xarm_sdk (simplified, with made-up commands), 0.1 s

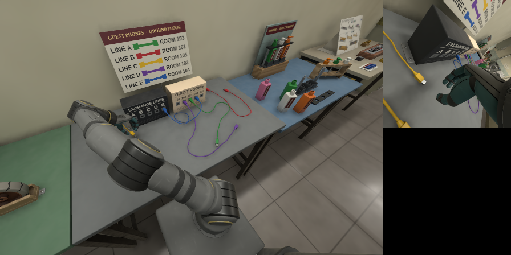R 504 160 84, -11 -5 -99, 40 -92 0, 25, tips 13 21 104, 18 58 105, 3 59 105. Base. Camera 7 121 579, 57 -33 -75, -49 -87 0
arm.set_servo_cartesian([504.3, 159.9, 83.7, 179.9, 6.8, 23.7])
arm.set_gripper_position(264)
arm.move_thumb(12.8, 20.9, 103.9)
arm.move_index(17.7, 58.0, 105.2)
arm.move_middle(3.4, 59.1, 105.1)
base.move(0.0, 0.0, 0.0)

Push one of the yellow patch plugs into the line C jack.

arm.set_servo_cartesian([537.4, 158.4, 44.1, 179.9, 8.1, 23.5])
arm.set_gripper_position(145)
arm.move_thumb(13.2, 26.0, 102.9)
arm.move_index(17.7, 53.9, 104.2)
arm.move_middle(3.4, 57.0, 104.6)
base.move(-0.1, -0.1, 0.0)
